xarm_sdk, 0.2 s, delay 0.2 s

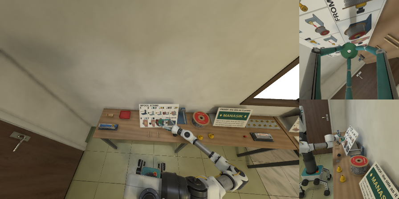R 519 -48 932, 47 80 -37, -87 35 -35, 48, tips 0 -29 199, 26 16 199, -27 15 199. Base. Camera 67 1 1905, 60 9 -79, 14 -99 -1
arm.set_servo_cartesian([518.7, -48.2, 932.1, -136.6, 59.3, -72.7])
arm.set_gripper_position(232)
arm.move_thumb(0.0, -28.9, 198.8)
arm.move_index(26.3, 16.4, 198.8)
arm.move_middle(-27.1, 14.9, 199.0)
base.move(0.0, 0.0, 0.0)

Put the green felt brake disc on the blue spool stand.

arm.set_servo_cartesian([497.0, -126.5, 883.4, -125.4, 43.0, -72.1])
arm.set_gripper_position(161)
arm.move_thumb(0.0, -20.1, 196.8)
arm.move_index(14.9, 8.7, 195.8)
arm.move_middle(-14.9, 8.5, 195.9)
